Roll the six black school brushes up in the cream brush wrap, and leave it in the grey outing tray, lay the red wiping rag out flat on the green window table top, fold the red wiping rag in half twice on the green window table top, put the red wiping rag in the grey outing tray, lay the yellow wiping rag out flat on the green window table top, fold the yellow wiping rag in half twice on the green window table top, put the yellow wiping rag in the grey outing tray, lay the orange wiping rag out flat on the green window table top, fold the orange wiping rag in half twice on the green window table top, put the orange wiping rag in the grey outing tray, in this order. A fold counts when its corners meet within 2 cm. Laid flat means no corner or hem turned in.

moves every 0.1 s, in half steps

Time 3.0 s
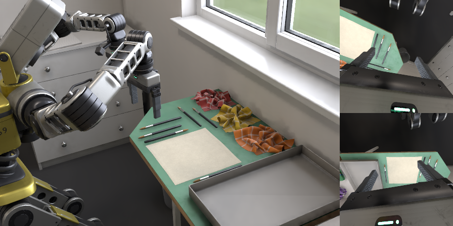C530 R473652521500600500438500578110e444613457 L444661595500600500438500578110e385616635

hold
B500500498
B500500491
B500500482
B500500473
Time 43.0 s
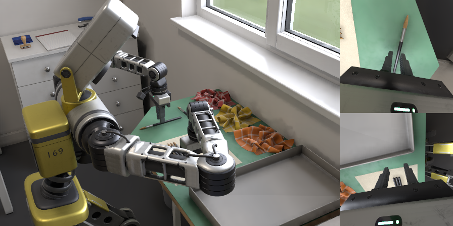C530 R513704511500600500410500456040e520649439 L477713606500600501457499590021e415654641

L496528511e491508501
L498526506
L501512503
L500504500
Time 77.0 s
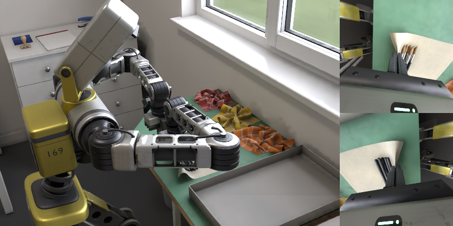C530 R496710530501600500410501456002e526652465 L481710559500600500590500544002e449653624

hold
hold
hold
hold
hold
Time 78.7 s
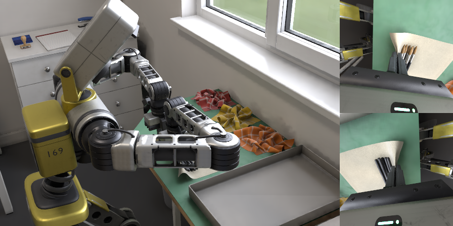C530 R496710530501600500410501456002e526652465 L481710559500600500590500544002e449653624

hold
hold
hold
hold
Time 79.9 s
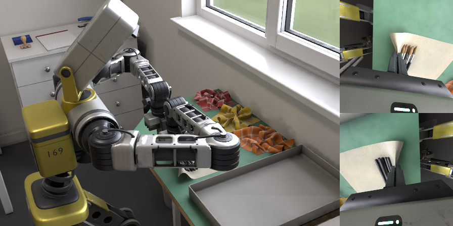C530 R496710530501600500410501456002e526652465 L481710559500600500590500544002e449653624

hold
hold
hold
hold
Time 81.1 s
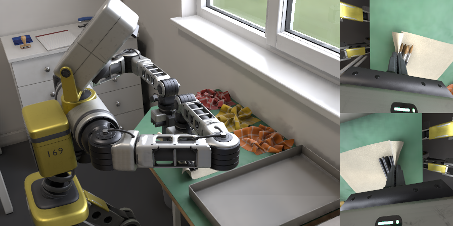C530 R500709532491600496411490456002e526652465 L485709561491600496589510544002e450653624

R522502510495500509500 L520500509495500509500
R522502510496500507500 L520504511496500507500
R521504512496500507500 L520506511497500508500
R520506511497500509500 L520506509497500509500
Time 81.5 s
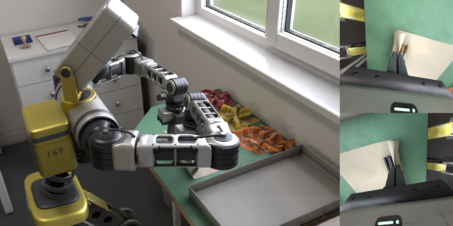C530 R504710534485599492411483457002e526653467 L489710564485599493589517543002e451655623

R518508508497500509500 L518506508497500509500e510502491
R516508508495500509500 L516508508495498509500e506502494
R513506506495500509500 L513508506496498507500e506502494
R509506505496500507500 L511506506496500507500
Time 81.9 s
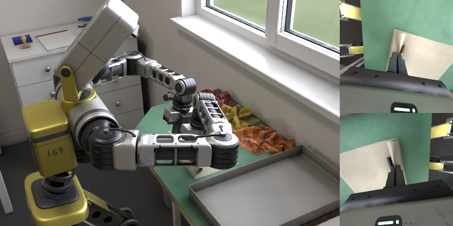C530 R507711536478597489413476457002e526655470 L492711565479597489587524543002e452655621

R506502502499500504500
L502500501499500502500
hold
hold
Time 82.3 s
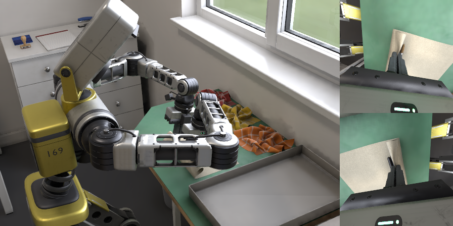C530 R508712536477597489413475457002e526655470 L493711565477597489587525543002e453656621

hold
hold
hold
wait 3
R509502503501500496514 L509502505501500496514
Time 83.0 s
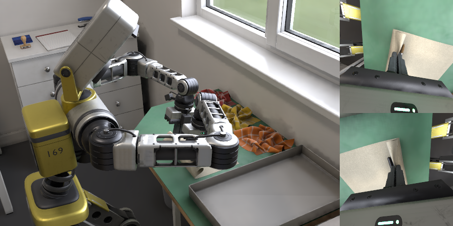C530 R508711536477597489413475457002e526655470 L493711565477597489587525543002e453656621

R516504508503500492528 L516504508504500493528
R518502510506500489500 L518504508506500489500
R516502510507500486515 L516502508507500486515
R514500507508500484500 L516498508508500484500
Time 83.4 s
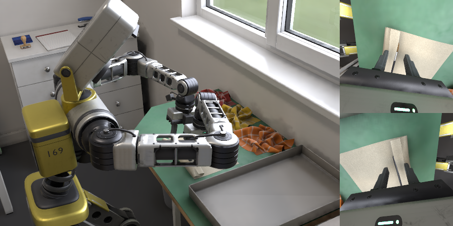C530 R511712538485599492411483457045e526654470 L496712567485599493588517544045e453655621

R515500505508500484500 L514498507508500484500
R511500504506500489500 L509500503506500489500
R504500501 L504500501
hold
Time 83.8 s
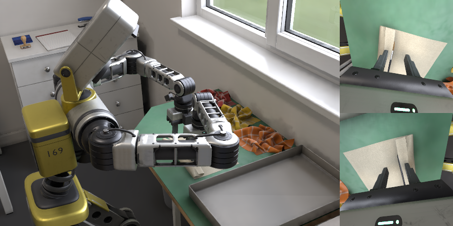C530 R513712539493600496411492456045e526654469 L499712568492600497589508545045e452654622

hold
hold
R492498497503500491500 L489498494503500491500
R486496493508500484500 L480496491508500484500
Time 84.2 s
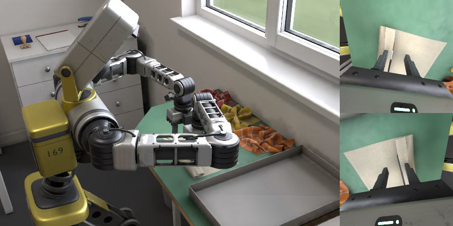C530 R513712539495600497410494456045e526653469 L498712568495600498589506545045e452654622

R482498492e501488485 L478500490506500487500
R486506493501500496500 L484506492
R491512495 L491514497
R495516496 L496514499
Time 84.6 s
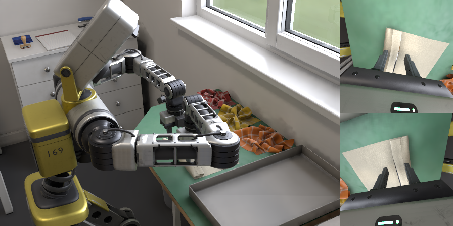C530 R510713537501600500410501456045e526652467 L494713566500600500589499545045e451654623

R498512499 L500512500
R502508501 L502508501
R504504501 L504504501
R506502502 L506502502
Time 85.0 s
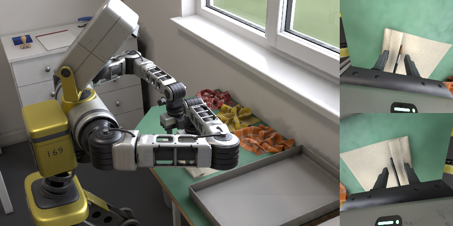C530 R510715537500600500410500456045e526653467 L495715566500600500589500545045e451655623

R507500504 L506500502
R507498504 L506498502
R505496504 L506496502
R504492501 L506494502
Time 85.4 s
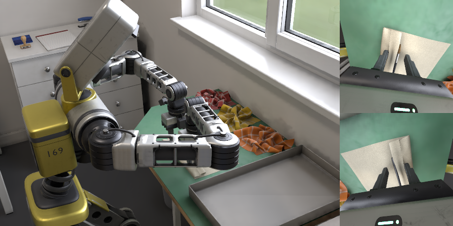C530 R511714538500600500410500456045e526653468 L496714567500600500589500545045e451655623

R504492501 L504492501
R504490501 L504490501
R504490501 L503490503
R504490501 L503490503
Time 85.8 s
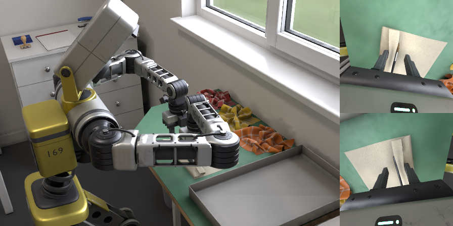C530 R512712538500600500410500456045e526652468 L497713567500600500590500545045e451654623

R504492501 L503490503
R505492504 L506490502
R507492504 L508492503
R509492505 L507494504
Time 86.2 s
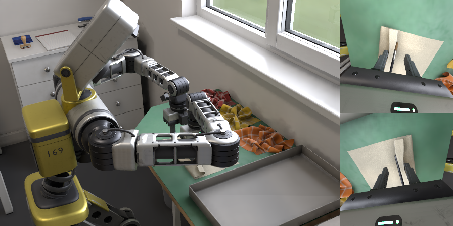C530 R513711539500600500410500456045e526651468 L498711568500600500590500545045e451653623

L505496504
hold
hold
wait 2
R506500502 L508500503
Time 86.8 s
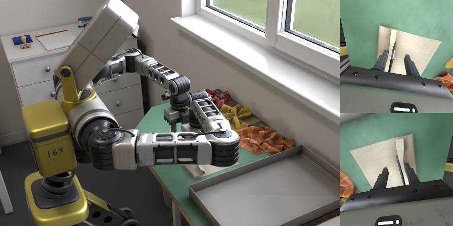C530 R514710539500600500410500456045e526651468 L498710568500600500589500545045e451653623

R509498503 L514498507
R514500507 L518500508
R516502508 L518502508
R516504508 L516504508
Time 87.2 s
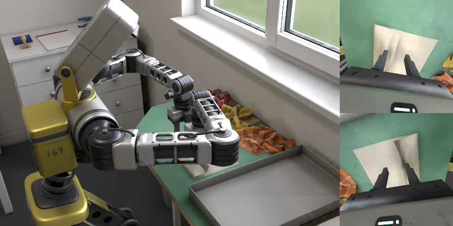C530 R516710540500600500410500456045e526651469 L502710570500600500589500545045e452653622

R514506507 L514506507e503498497
R513508506 L514508507e503498497
R513508506 L513508506e503500497
R507506504 L507506504
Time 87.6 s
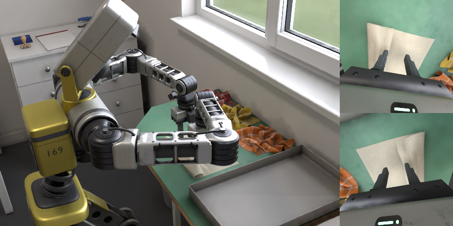C530 R519711542500600500410500456045e526652470 L505712571500600500589500545045e453653621

hold
R500500500
hold
R500500500500500500508 L498500499500500500508
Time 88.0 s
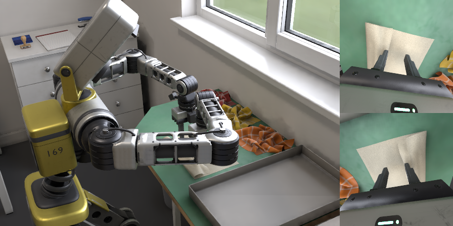C530 R520712542500600500410500456046e526652470 L505712571500600500589500545045e453653621

R497494497 L496496499
R491490495500500500507 L493490496500500500507
R487486494 L487486494
R484486492500500500508 L482486492500500500508
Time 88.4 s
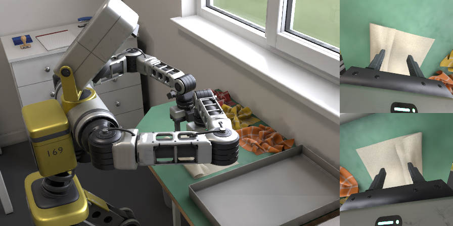C530 R518710541500600500410500456068e526651470 L503710570500600500589500545068e453652622

R480488491 L478488490
R477490488500500500508 L477490488500500500508
R473496487 L473496487
R471502486 L471502486
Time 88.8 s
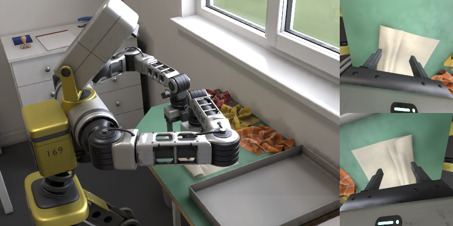C530 R512708538501600500410501456076e526651468 L498708568501600501590499545076e451651623

R473510487 L473510487
R476518490 L479518488
R484526492 L484524492
R489528494 L489528494
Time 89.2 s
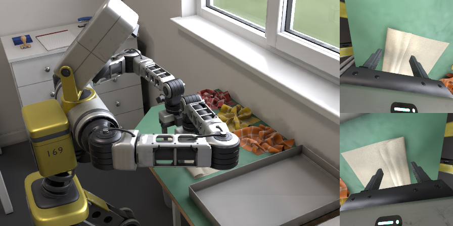C530 R508712536501600500410500456076e526653467 L493712566500600500590499545076e450653623

R493526496 L493528496
R496524499 L496524499
R498522499 L500520500
R500516500500500500496 L500516500500500500496
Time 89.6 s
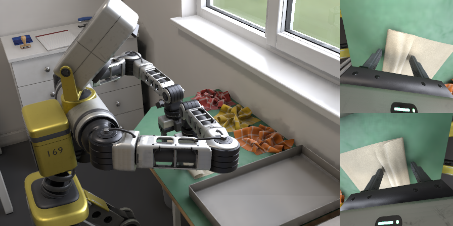C530 R507717536500600500410500456075e526655466 L493717565500600500590500545076e450656623

R500508500 L498510499
R498502499500500500496 L498504499500500500496
R496500499 L496500499
R494500498500500500496e501496498 L494500498500500500496
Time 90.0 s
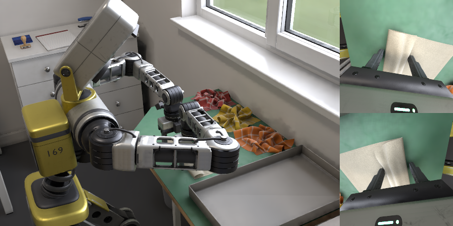C530 R507718536501600500410500456064e526656466 L492718565500600500589500545065e450657623

R494500498e501496498 L494500498
R494500498500500500496e501496496 L495500496500500500496
R494500498e501496498 L495500496e502490501
R495500496500500500496 L494498498500500500496e499492502
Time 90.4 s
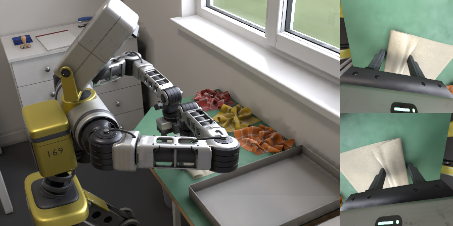C530 R506718535501600500410500456056e526655466 L491718564500600501590499545057e450656623

R495500496 L494498498
R494500498500500500496 L494500498500500500496
R494500498 L495500496
R494500498500500500496 L495500496500500500496
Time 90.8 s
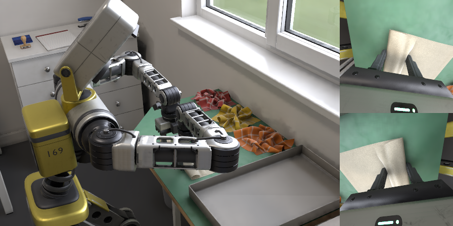C530 R505718535501600500410501456051e526655466 L490718564500600501589499545052e450656624

hold
R498500499500500500496 L498502499500500500496
R500500500
hold
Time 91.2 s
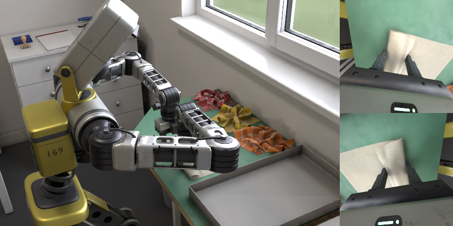C530 R504718534501600500410501456050e526655466 L490718564501600501589499545051e450656624

L500500500
hold
hold
R500496500494502511500 L500496500494500511500
R500492500490502522500 L500492500488500521500
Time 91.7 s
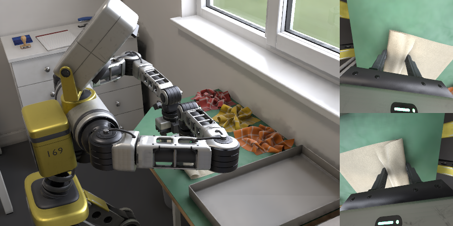C530 R504717534495600497410495456050e526655466 L490717564495600498589505545051e450656623

R502492501488500528500 L500492500487500527500
R502492501487500527500 L500492500487500527500
R500492500487500525500 L500492500487500527500
R500492500487500525500 L502490501487500525500
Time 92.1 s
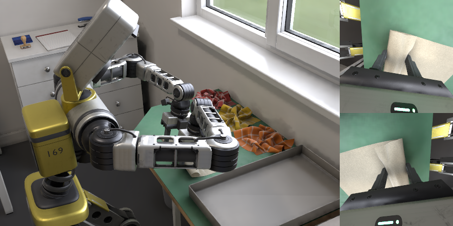C530 R504715534476596488414473457050e526656469 L490716564476596488586527543050e452658622

R500492500487500525500 L502492501487500525500
R502492501487500525500 L500492500487500525500
R499492502487502525500 L500492500487500525500
R500492500488502528500 L500492500487500527500
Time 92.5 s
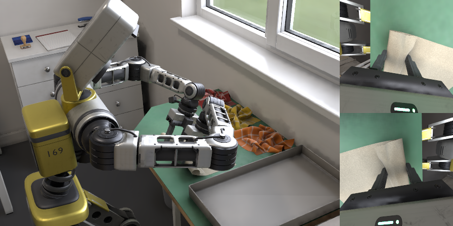C530 R504714534458588479421453461050e525659473 L490714564458588479579547539051e455660619

R500492500488500528500 L500492500487500527500
R502492501487500525500 L500494500487500525500
R501494503487500525500 L500494500489500526500e519506477
R500494500487500525500e495508528 L500494500488500528500e522498474
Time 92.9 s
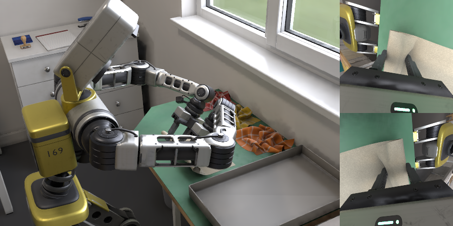C530 R505712535442576471432435466050e524662479 L490712564442576471568565534051e458663614

R500494500487500525500e494500530 L501492498487500525500e521494475
R500494500487500525500e495496532 L500492500487500525500e520496473
R500494500487502525500e493496533 L500494500487500525500e522500472
R502494501487502525500e492500535 L502496501487500525500
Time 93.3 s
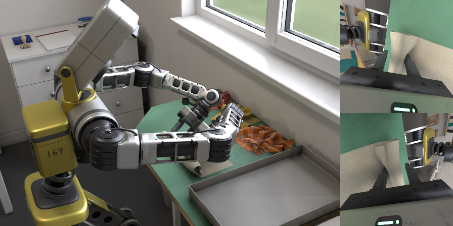C530 R505711535428560465446420474047e523662486 L490711564429561464554580527047e462662608

R502496501488500523496e490504537 L500496500487500525496e523500463
R500498500490498522500e489492539 L498498499490502524500e527478458
R498498499493500514496 L500496500495502513500
L500500500499500504496
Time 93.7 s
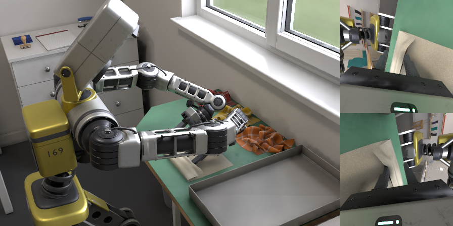C530 R505710535421548461457412479040e521661493 L490710564421548462543588522039e467660601

R500502500500500500496
R500502500 L500500500500500500497
L500500500
L500500500
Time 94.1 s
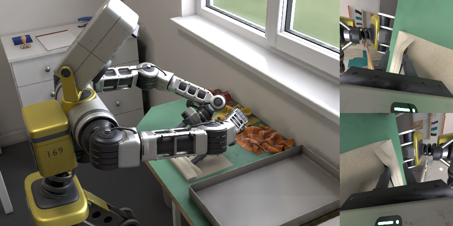C530 R505710535421548461457412479036e521661493 L490710564421548461543588521036e467660601

hold
hold
hold
hold
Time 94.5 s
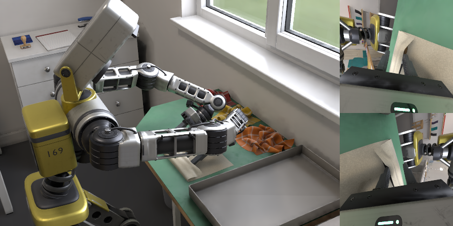C530 R505710535421548461457412479036e521661493 L490710564421548461543588521036e467660601

hold
hold
hold
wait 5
R506498502505500491500 L506498502505500491500
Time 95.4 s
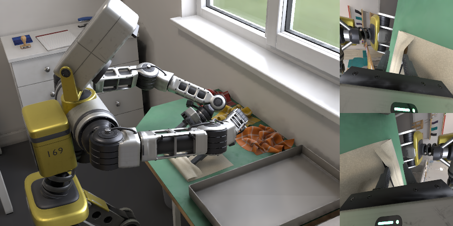C530 R505710535421548461457412479036e521661493 L490710564421548461543588521036e467660601

R511496506508500482500 L511496506509500480500
R516492508512500477500 L516492508510500476500
R518494510512500477500 L520494511510500476500
R522494510512500477500 L523494512512500477500
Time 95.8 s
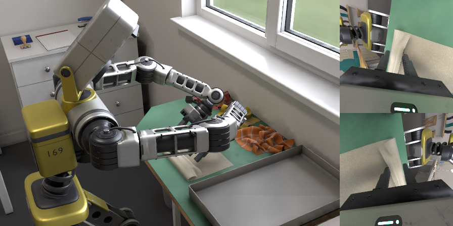C530 R508709536430562466444422472036e523656489 L493709565430562466556578527036e466655605

R526494511510500476500 L525494513512500477500
R527496513510500476500 L528496512512500477500e495468509
R529498514512500477500 L529498514510500476500e496470507
R531498515512500477500 L530498517510500476500e496474507
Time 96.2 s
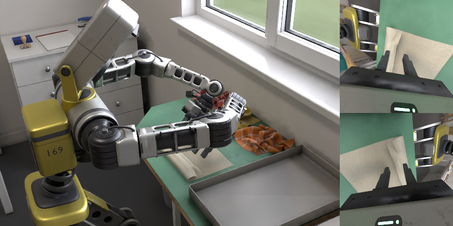C530 R513708539442576472432435466036e524651487 L499708568442576472569565534036e465648607

R531500515510500476503 L531500515512500477503e494478506
R533500515510500476500 L533500515512500477500e494478504
R533502515512500477500e500476494 L533502515510500476500e494480506
R533506515512500477500 L533504515510500476500
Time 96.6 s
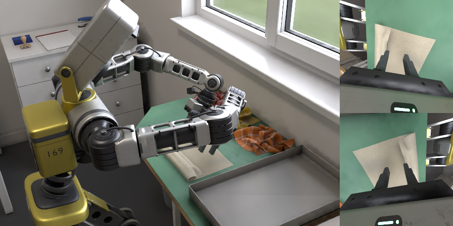C530 R520709542456587478422451461039e524646486 L506708572456587478578549538039e464644608

R531508515512500477500 L531508515512500477500
R529510514512500477500 L529510514513500475500
R527512513512500477500 L527512513511500474500
R521516512510500476500 L523516512510500476500
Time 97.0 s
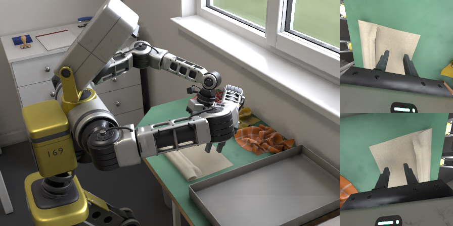C530 R527711545472595487415469458039e524644484 L512710575473595487586530542039e462641610

R518518508510500476500 L521518512512500477500
R514518507512500477500 L516518508512500477500
R511518506512500477500 L511518506510500476500e490484511
R507518504510500476500 L505520504510500476500
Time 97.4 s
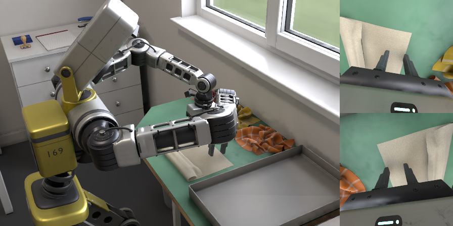C530 R530715547489599495411488456039e525643481 L515714576489599495589512544039e460639612

R504516501510500476500e501488484 L501516503512498479500
R500514500507500486500e500488487 L500512500507500486500
R500510500 L501510498502500494500
R502510501 L502510501
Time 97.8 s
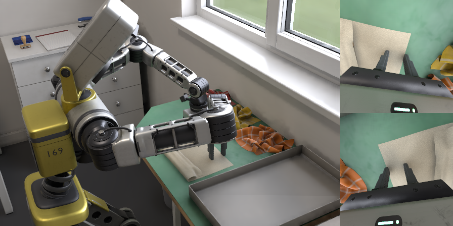C530 R530717547500600500410500456039e525641479 L516717577500600500590500544039e459637613

R500510500 L500510500
hold
hold
L500504500
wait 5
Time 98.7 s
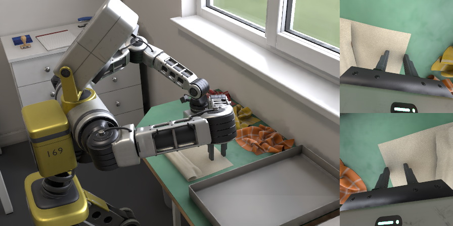C530 R530718547500600500410500456039e525642479 L516718577500600500590500544039e459638613

R497506497500500500495 L496504499500500500495
R495506496500500500490 L494504498500500500490
R493506496 L494504498
R493506496499500502494 L494504498499500502493
